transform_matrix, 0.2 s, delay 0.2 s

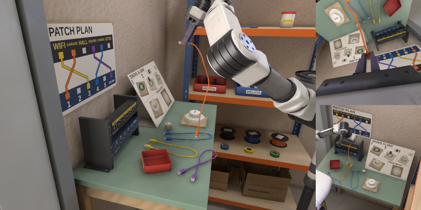R 670 -106 1339, 45 -4 -89, 7 100 -1, 12. Camera 476 733 1407, 32 -87 -37, -94 -35 0
matrix: -0.890 0.071 0.451 0.670 0.060 0.997 -0.040 -0.106 -0.453 -0.009 -0.892 1.339; gripper: 0.012

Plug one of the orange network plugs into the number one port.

matrix: -0.812 -0.410 0.416 0.689 -0.366 0.912 0.183 -0.105 -0.455 -0.003 -0.891 1.259; gripper: 0.000
